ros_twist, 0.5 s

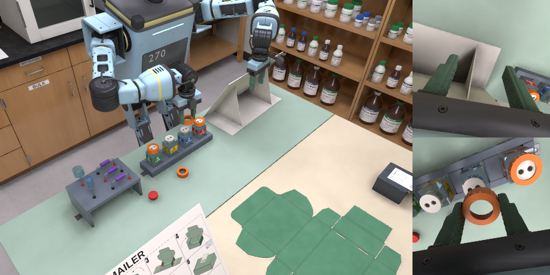R 389 -137 168, 0 0 -100, 12 99 0, 46. L 503 159 262, 0 0 -100, 12 -99 0, 62. Base. Camera 1244 -887 1044, -53 54 -65, 70 71 2

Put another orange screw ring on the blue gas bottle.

right_twist: {linear: {x: -0.018, y: -0.021, z: 0.007}, angular: {x: 0.00, y: 0.00, z: 0.36}}
right_gripper: {position: 0.036}
left_twist: {linear: {x: 0.000, y: 0.000, z: 0.000}, angular: {x: 0.00, y: 0.00, z: 0.00}}
left_gripper: {position: 0.062}
cmd_vel: {linear: {x: 0.000, y: 0.000}, angular: {z: 0.000}}
